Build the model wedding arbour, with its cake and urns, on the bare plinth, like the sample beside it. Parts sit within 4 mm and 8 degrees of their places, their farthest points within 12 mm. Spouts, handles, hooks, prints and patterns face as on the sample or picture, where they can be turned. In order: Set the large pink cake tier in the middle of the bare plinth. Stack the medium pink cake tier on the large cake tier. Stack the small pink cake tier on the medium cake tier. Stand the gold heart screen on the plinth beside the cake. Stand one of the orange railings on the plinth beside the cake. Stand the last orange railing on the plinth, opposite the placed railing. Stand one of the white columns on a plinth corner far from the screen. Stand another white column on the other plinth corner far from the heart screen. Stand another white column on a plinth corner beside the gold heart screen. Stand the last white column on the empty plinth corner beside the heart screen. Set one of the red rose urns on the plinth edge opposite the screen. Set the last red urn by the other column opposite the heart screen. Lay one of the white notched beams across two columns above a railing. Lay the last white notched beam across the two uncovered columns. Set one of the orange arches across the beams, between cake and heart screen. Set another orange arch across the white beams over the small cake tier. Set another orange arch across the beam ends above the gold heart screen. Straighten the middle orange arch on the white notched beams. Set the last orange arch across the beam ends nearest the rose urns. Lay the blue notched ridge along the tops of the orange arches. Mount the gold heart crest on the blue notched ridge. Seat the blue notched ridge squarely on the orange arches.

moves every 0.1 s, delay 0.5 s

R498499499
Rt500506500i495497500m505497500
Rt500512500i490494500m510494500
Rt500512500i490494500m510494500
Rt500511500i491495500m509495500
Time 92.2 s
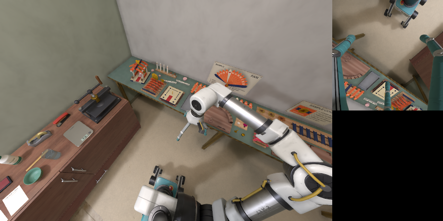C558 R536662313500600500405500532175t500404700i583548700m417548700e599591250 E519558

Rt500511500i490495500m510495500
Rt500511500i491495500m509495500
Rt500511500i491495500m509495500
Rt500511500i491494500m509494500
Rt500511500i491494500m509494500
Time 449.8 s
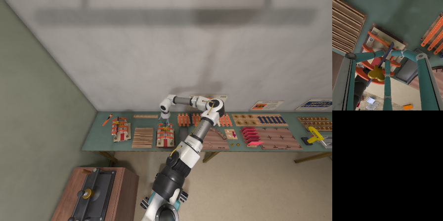C553 R499744386500600500600500500021t500483699i515508700m485508700e573636350 E441553

R500499499t500505500i495497500m505497500
Rt500507500i495497500m505497500
Rt500506500i495497500m505497500
Rt500501500i494497500m505497500
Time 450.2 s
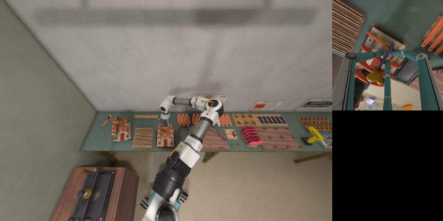C553 R499745386500600500600500500020t500483699i515508700m486508700e573637351 E441553

Rt500500499i499499499m506496499
Rt500508497i493496497m507496497
Rt500517494i485491492m514491492
Rt500524491i476485488m522486488
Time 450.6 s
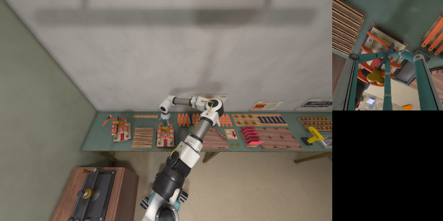C553 R499745386500600500600500500008t500489700i509505700m491505700e573637351 E441553

Rt500524490i476484487m524484487
Ri477483487
Rt500522491i478483488m523483487
hold
hold
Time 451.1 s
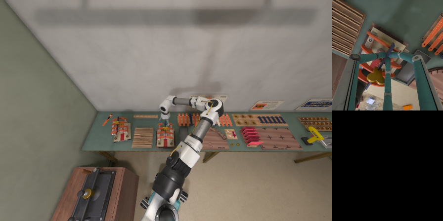C553 R499745386500600500600500500002t500491700i505504699m495504699e573637351 E441553

R500499498t500524490i476481486m525481486
R500500497m525481485
R500502496i476480486
R500503496
R501504496
R501504496
R500504496m524480486
R500504496
hold
Rt500525489i472483484m526483485
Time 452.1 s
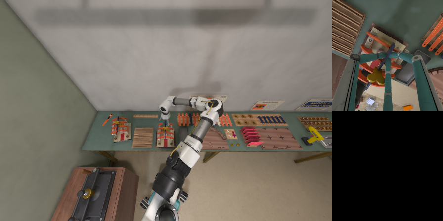C553 R499746385500600500600500500000t500492699i504504699m496504699e573637351 E441553

hold
hold
R501503498
R501502499t500518493i479486490m520486490
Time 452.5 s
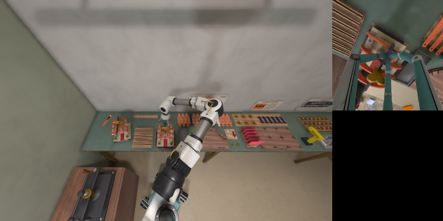C553 R499747386500600501600500500000t500492699i505504699m496504699e573637351 E441553

R500501499t500506498i493495497m507495497
R500500499t500499500i501500500m500501500
R500499499t500499500i501501500m499501500
Rt500499500i501501500m499501500
Rt500499500i502501500m498501500
Rt500496500i505502500m495502500
R500498499t500494500i505502500m494502500
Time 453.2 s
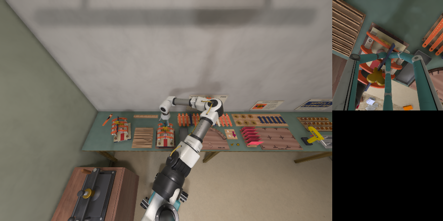C553 R499747386500600500600500500002t500491699i505505699m496505699e573637351 E441553

Rt500496500i504501500m495501500
Rt500499500
Rt500501500i502500500
R500499498
R500499496
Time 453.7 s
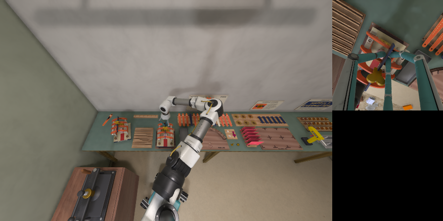C553 R499747386500600500600500500011t500487699i509507699m491507699e573637351 E441553

R500499495
hold
hold
hold
hold
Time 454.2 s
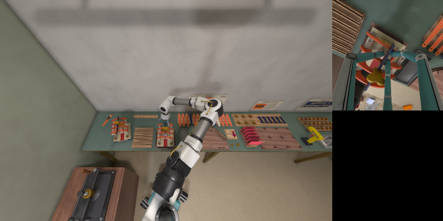C553 R499746386500600500600500500016t500485699i512508699m488508699e573637351 E441553

R501497500
R501494502
R501488503
R500482503
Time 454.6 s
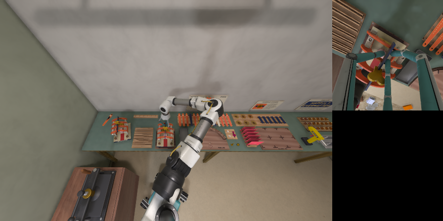C553 R499747385500600500600500500016t500485699i512508699m488508699e573637351 E441553

R500474502
R500467501e507495493
R500458501
R500451500t500497500i504502500m496502500
R500447500t500491500i508504500m492504500
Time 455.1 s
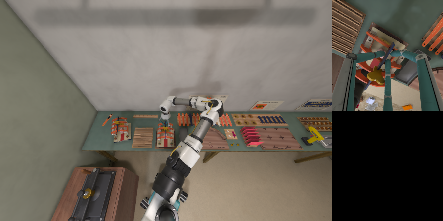C553 R499744386500600500600500500016t500485699i512508699m488508699e573636350 E441553

R500448499t500489500i510505500m490505500
R500456499
R500466499t500497500
R500480499
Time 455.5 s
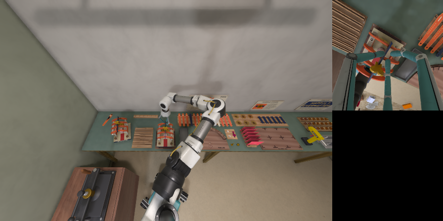C553 R499735387500600500600500500016t500485699i512508699m488508699e575634348 E441553

hold
hold
hold
hold
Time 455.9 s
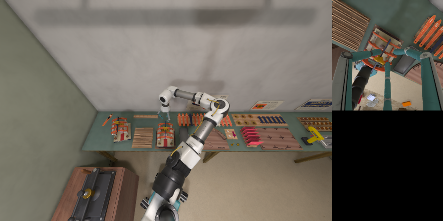C553 R499717387500600501600500500039t500474699i523513699m478513699e577630345 E441553

hold
hold
hold
hold
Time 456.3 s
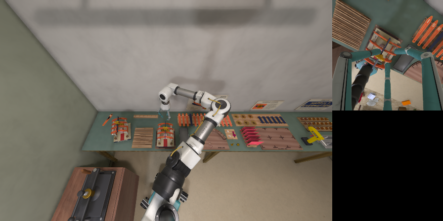C553 R499714387500600500600500500040t500474699i523513699m477513699e577629345 E441553

hold
R500498498
hold
hold
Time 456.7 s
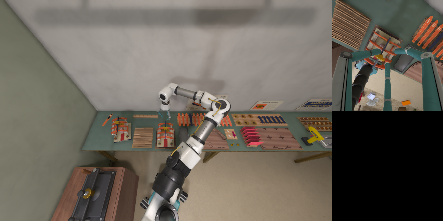C553 R499714387500600500600500500040t500474699i523513699m477513699e577629345 E441553

hold
hold
hold
hold
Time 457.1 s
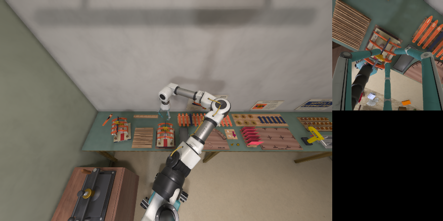C553 R499714387500600500600500500040t500474699i523513699m477513699e577629345 E441553

done
